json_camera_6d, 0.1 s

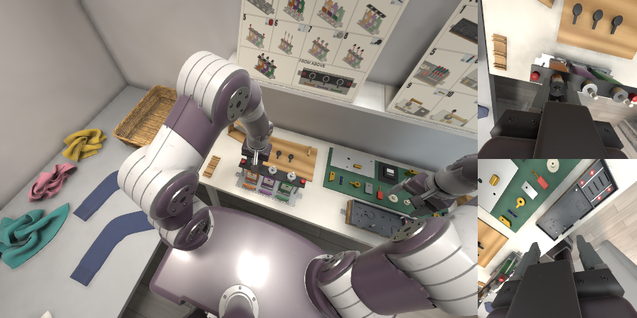R 524 140 618, 0 50 86, 59 70 -40, 74. L 63 10 747, 2 44 90, 95 27 -16, 31. Base. Camera 819, 0 -51 -86
{"right": {"position": [0.524, 0.140, 0.618], "rotation": [0.804, -0.512, 0.302, 0.594, 0.696, -0.404], "gripper": 0.074}, "left": {"position": [0.063, 0.010, 0.747], "rotation": [0.307, -0.860, 0.409, 0.951, 0.266, -0.155], "gripper": 0.031}, "base": [0.000, 0.000, 0.000]}

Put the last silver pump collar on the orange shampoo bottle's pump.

{"right": {"position": [0.524, 0.140, 0.618], "rotation": [0.804, -0.511, 0.302, 0.594, 0.696, -0.403], "gripper": 0.074}, "left": {"position": [0.062, 0.013, 0.749], "rotation": [-0.183, -0.886, 0.425, 0.983, -0.161, 0.088], "gripper": 0.020}, "base": [0.000, 0.000, 0.000]}
